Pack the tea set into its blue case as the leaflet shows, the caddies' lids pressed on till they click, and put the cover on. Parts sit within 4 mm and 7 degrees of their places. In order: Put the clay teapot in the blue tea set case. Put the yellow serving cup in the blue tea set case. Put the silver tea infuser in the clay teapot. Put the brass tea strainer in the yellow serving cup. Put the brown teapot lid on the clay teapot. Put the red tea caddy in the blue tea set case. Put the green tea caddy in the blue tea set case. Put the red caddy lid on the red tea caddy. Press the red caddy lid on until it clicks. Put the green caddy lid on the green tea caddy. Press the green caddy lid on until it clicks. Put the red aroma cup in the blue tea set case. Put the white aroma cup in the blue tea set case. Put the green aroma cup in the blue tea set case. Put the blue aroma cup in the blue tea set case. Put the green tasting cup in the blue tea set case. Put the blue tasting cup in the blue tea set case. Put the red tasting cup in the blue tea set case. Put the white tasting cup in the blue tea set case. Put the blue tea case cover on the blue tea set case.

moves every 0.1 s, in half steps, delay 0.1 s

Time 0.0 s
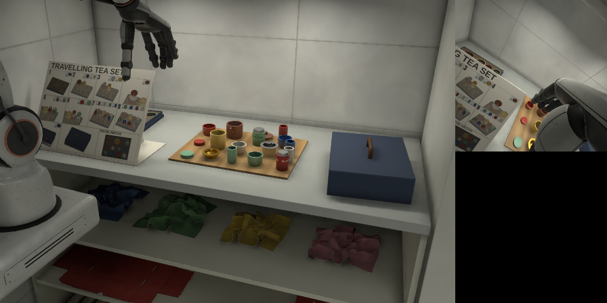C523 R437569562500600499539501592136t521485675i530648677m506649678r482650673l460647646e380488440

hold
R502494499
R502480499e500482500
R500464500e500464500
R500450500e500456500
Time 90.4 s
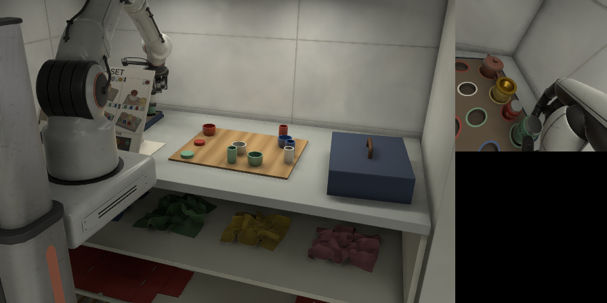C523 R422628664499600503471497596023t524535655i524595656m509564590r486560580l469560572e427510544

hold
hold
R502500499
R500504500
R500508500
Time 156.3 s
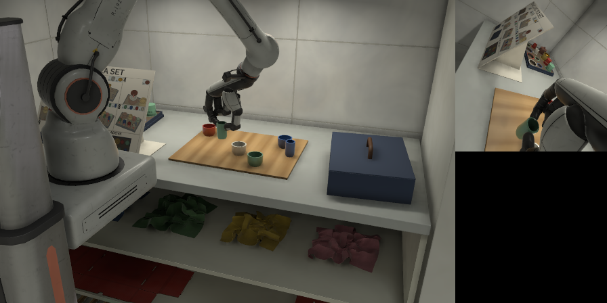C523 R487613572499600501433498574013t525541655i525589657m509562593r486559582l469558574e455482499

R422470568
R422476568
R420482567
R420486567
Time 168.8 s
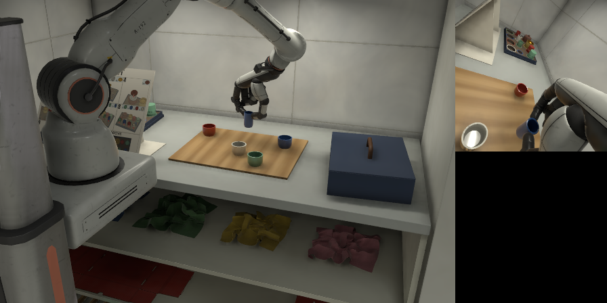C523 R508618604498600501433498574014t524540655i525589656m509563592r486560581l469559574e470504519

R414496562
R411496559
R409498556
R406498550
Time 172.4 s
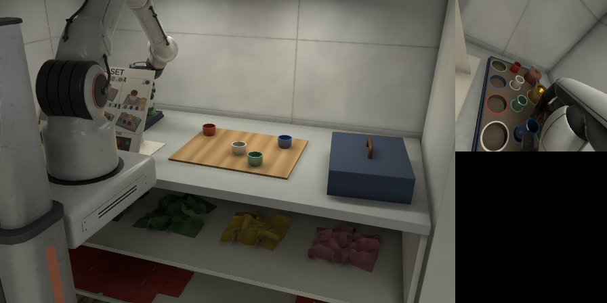C523 R415629647498600502433497574014t524540655i525589656m509563592r486560581l469559574e430506541

R500508497
R502508499
R502508499t501504498i500497500
R502508499
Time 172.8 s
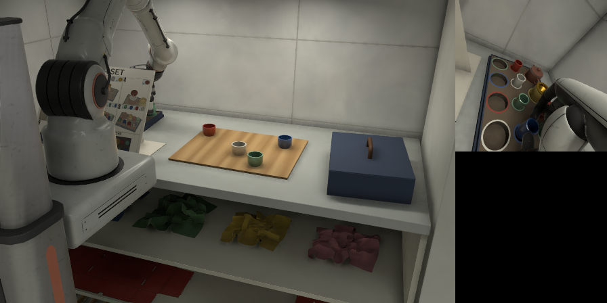C523 R415632648498600502433497574014t524540655i525589657m509563592r486560581l469559574e430508542

R500508497
R500510497t500502500i500498499
R500508497t499500500i500499499
R502504496t499499500i500501499
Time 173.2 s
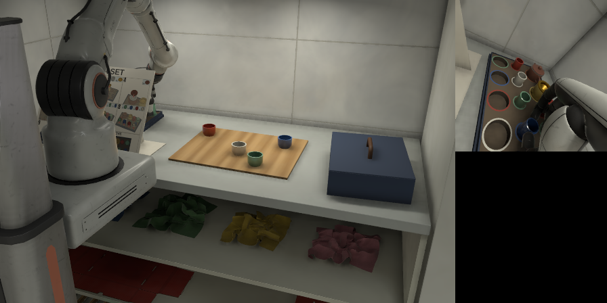C523 R415634648498600502433497574014t525541654i525589657m509563592r486560581l469559574e430509543

R500502497t499498500i500501499
Rt500497500i500502500
Rt500497500i500503500
Rt500496500i500506500m500499505r500499502l500498503
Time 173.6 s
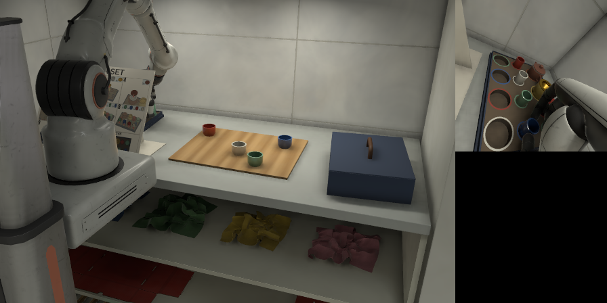C523 R415635647498600502433497574018t524538654i525591657m509563592r486560581l469559574e430509543

Rt500499500m500499508r500500505l500498505
Rt500501500i499502500m499500509r500499505l500499505
R503490497m499500507l501500504
R503474497m500500505r500500503
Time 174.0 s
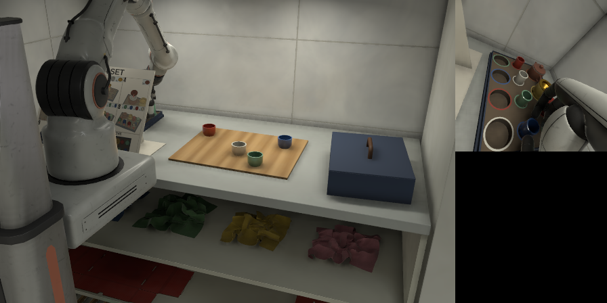C523 R415634647498600502433497574021t524537654i524596657m509562602r486559587l469557580e430509543

R503452495m500500503r500500503l501500502
R506434492m500500502r500500503l500500502
R519426482t499495501i499505500r500500503l500500502
R542428462t497492506i498509507r500500503
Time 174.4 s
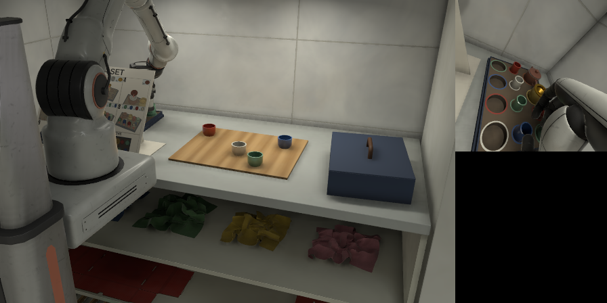C523 R416624647498600503433497574021t524537654i524596657m509562605r486559590l469557582e430502538

R561438446t496493506r500499502l501499501
R572454437l501499501
R577468433t499498503r500499501l501499501
R579478429t500499501r500499501
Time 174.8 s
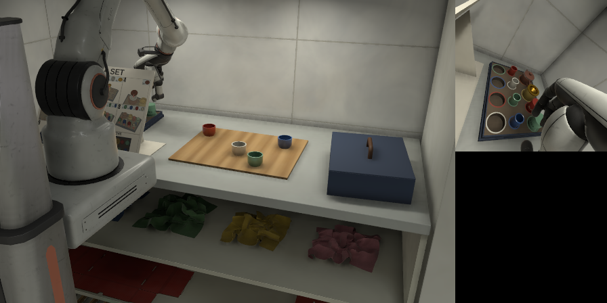C523 R431611633498600503433496574033t520529661i522605664m509562605r486558593l470556584e435492527

R579484429t500499501
R581488429t501499500l500500501
R583490428
R580494427
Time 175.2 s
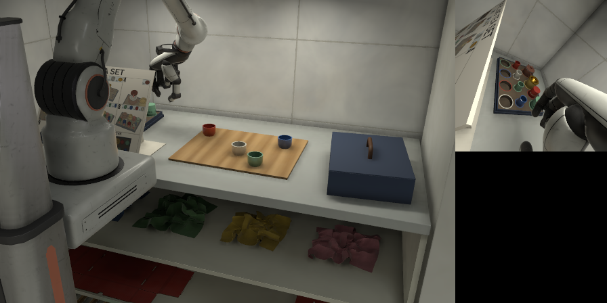C523 R448608618498600504433496574034t521528662i522605664m509562605r486557594l469555585e441486517

R580496427
R580500427
R581500429
R583502428
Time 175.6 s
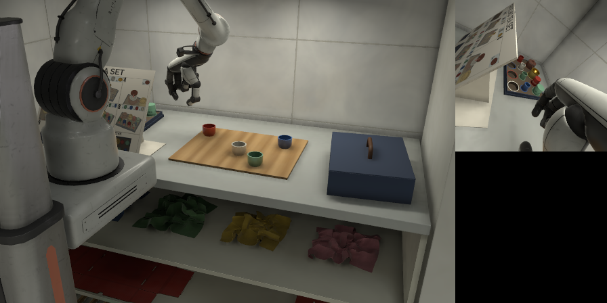C523 R463608605497600503433496574035t521528662i522605664m509562605r486557594l469556585e447484510

R581502429
R580502427
R579504429
R580508427496500498500
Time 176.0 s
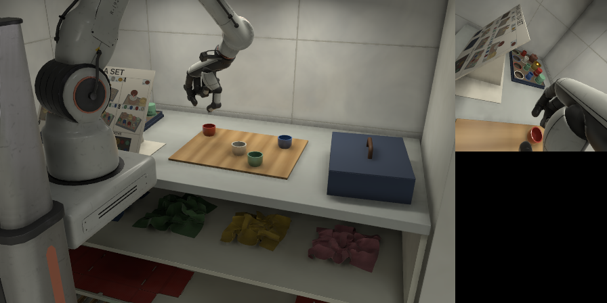C523 R481608590497600503433496574035t521528662i522605664m509562605r486557594l469556585e453484505

R580510427
R580512427
R580518427
R577524430
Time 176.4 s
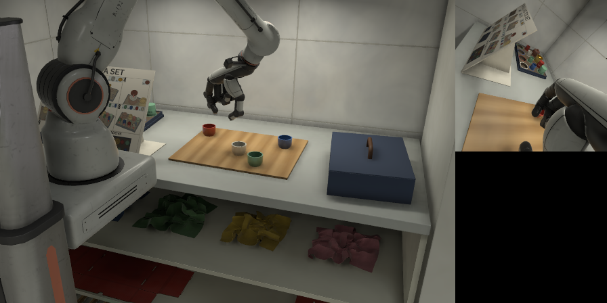C523 R498610574498600503433496574035t521528662i522605664m509562605r486557594l469556585e461486501

R577532433
R571542438
R557550447
R542556460
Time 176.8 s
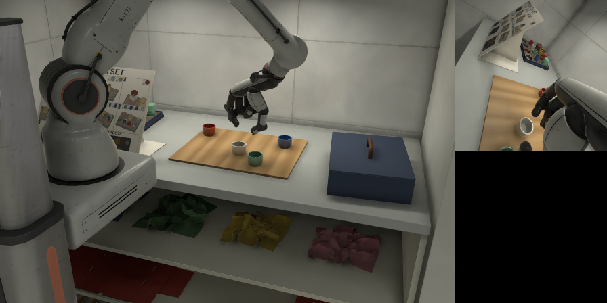C523 R515619559497600503433496574035t521528662i522605664m509562605r486557594l469556585e472492498

R526552475
R511542488
R502524496
R499508498
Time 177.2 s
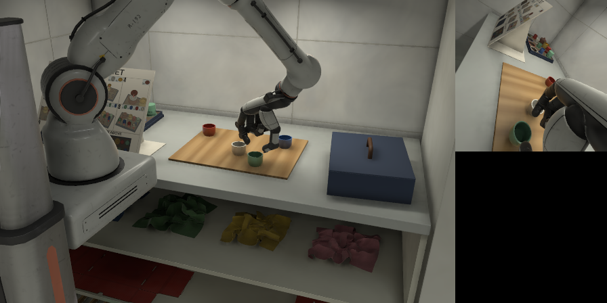C523 R519629556497600502433497574035t521528662i522605664m509562605r486557594l469556585e477497499

hold
hold
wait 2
R497500500
R496500501
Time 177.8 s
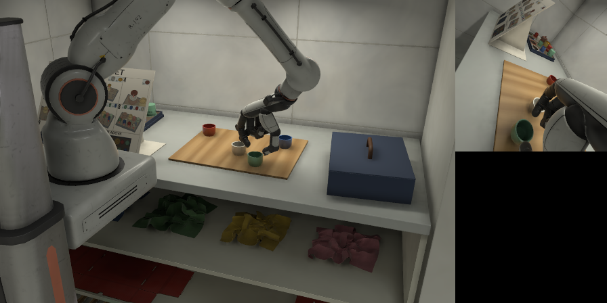C523 R519629556498600502433497574035t521528662i522605664m509562605r486557594l469556585e477497499

hold
hold
hold
R497506497
R497514497
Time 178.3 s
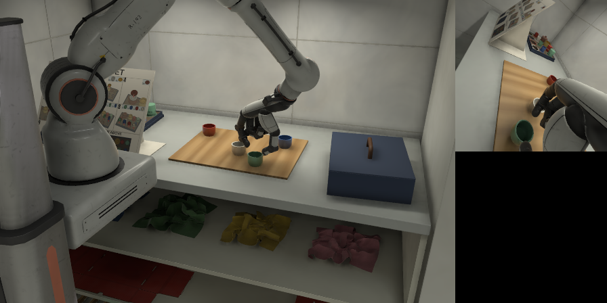C523 R518630556498600502433497574035t521528662i522605664m509562605r486557594l469556585e477497499

R499522498
R500526500t501503496i501498495
R497522500t502505493i501496493
R496514498t502505494i501496494
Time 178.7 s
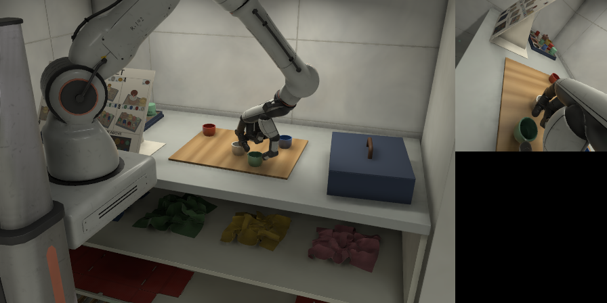C523 R518635556497600502433497574032t522529659i522603660m509562605r486557594l469556585e479500501

R499504498t501503497i501496498
R499500498t501502499i501496499
Rt499498503i500499499
Rt499501503i500498499m500500498r500500498l501500498
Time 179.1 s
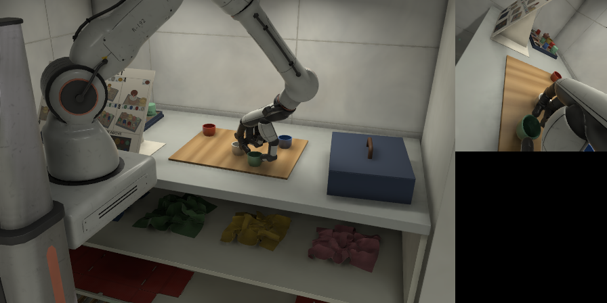C523 R518636556498600502433497574027t523532656i524599656m509562605r486557594l469556585e480501501

R499496498t499502502i500498499m500499495r500500496l501501496
R499482498t501504498i501497499r500500496
R496466501i500497500m500500495r500500496l501501496
R487446506502498499500m500500495r500500496l501501497
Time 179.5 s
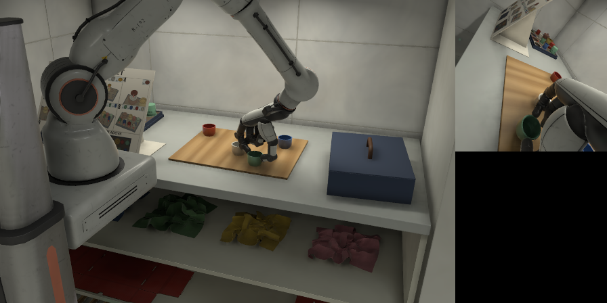C523 R518634556498600502433497574026t523533657i524598656m509561601r486557590l470556581e478499500

R475434513500496500500r500501496l501501497
R456430529500496500500t500503498m500500496r500501496l500501497
R437436543498494501500m500501496r500501496l500501497
R423450552498492501500
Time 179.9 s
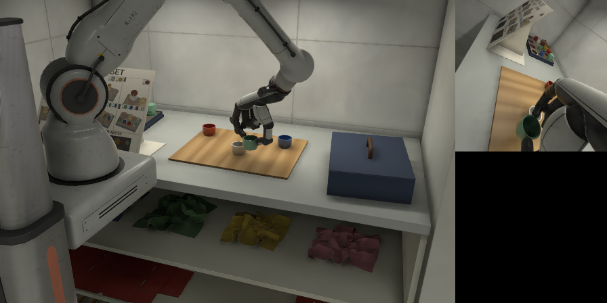C523 R511620561499600502431497572026t523533656i524598657m509561595r486558585l470558577e468490500

R418460558500492500500t501505498i501495499m500502498r499502498l500500498
R418470561501492502500
R415476564501490502500
R415482566501490502500
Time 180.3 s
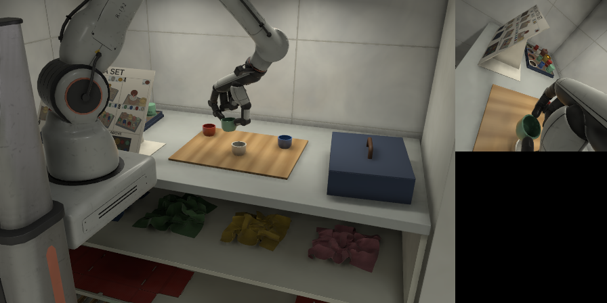C523 R494612574499600502427498568026t524534655i524598657m509563592r486560582l469558574e458485503

R415486566501490502500
R416488565501490502500
R415490564501490502500
R414494562503490503500
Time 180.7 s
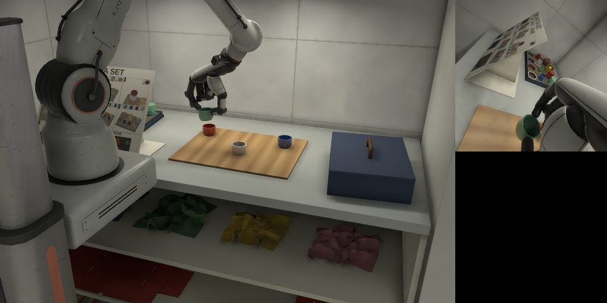C523 R476610589499600501421499562026t524534655i524598657m509563592r485560582l469558574e451485509

R414496562503488503500
R412496561503488500500
R413496558503488500500
R407498557504488502500
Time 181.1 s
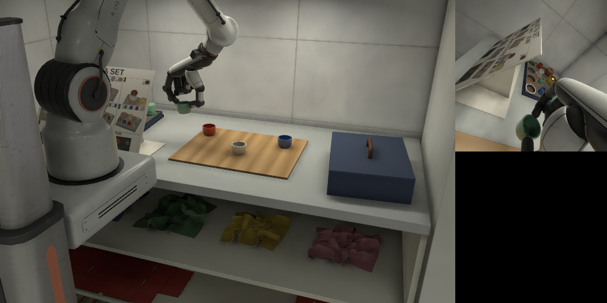C523 R457609603499600500416499554026t524534655i524598657m509563592r485560582l469558574e445487516

R407498554503490503500
R406498550501490502500
R405498546503488500500
R402498546504488502500
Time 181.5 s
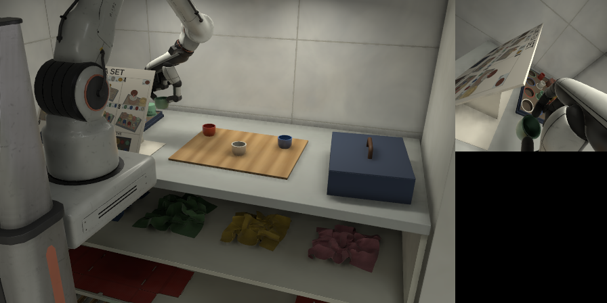C523 R433609616499600500411499546026t524534655i524598657m509563592r485560582l469558574e438489523

R403498543503488503500
R401498541503488503500
R400498540503490503500
R402498538503490500500
